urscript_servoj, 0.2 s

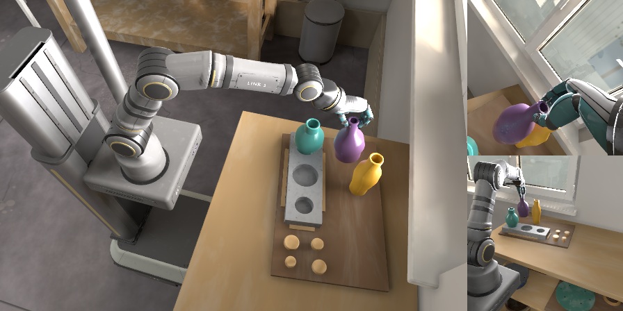R joints -6 23 13 82 -11 26 7, 621 171 228, 21 6 -98, 94 27 22, 20, tips 13 23 104, 17 56 105, 3 54 105. Torso joints 466. Base. Camera 498 -413 925, -18 50 -85, 96 28 -4
servoj([-0.0986, 0.4051, 0.2271, 1.4340, -0.1867, 0.4456, 0.1156])
rq_move(193)
set_thumb([0.013, 0.023, 0.104])
set_index([0.017, 0.056, 0.105])
set_middle([0.003, 0.054, 0.105])
set_torso([0.466])
set_base([0.000, 0.000, 0.0000])

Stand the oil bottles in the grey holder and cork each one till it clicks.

servoj([0.0737, 0.1314, 0.2886, 1.7890, -0.0191, 0.2893, -0.0301])
rq_move(239)
set_thumb([0.015, 0.048, 0.094])
set_index([0.017, 0.040, 0.099])
set_middle([0.003, 0.046, 0.101])
set_base([0.000, 0.000, 0.0001])
